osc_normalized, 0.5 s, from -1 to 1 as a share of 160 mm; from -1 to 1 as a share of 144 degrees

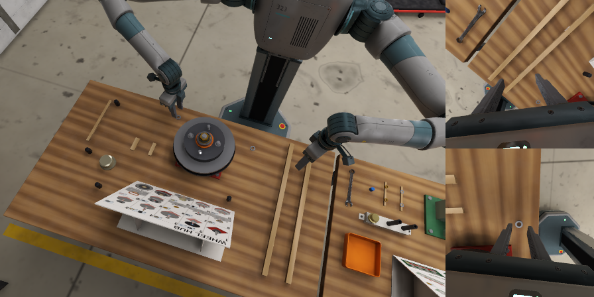R 399 -371 56, 0 0 -100, -98 18 0, 39. L 506 198 179, 0 0 -100, 80 -60 0, 80. Base. Camera 932 -59 1044, -39 -6 -92, -29 95 6

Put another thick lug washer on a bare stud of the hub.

[0.012, 0.009, -0.228, 0.000, 0.000, 0.000, 0.40, 0.000, 0.000, 0.000, 0.000, 0.000, 0.000, -0.24, 0.000, 0.000, 0.000]
